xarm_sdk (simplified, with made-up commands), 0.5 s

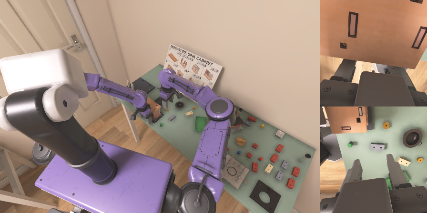R 561 -15 139, 0 0 -100, 96 -28 0, 51. L 488 114 24, 5 -3 -100, -42 -91 0, 61. Base. Camera -14 -202 865, 58 24 -78, 33 -94 -5
right.set_servo_cartesian([560.6, -15.0, 139.5, 180.0, 0.0, 73.8])
right.set_gripper_position(459)
left.set_servo_cartesian([487.6, 114.1, 23.8, 179.8, -3.4, -24.6])
left.set_gripper_position(550)
base.move(0.0, 0.0, 0.0)

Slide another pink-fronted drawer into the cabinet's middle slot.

right.set_servo_cartesian([560.5, -14.9, 139.5, 179.9, 0.0, 73.8])
left.set_servo_cartesian([481.4, 116.3, 24.4, 179.9, -4.9, -24.6])
left.set_gripper_position(188)
base.move(0.2, 0.0, 0.0)
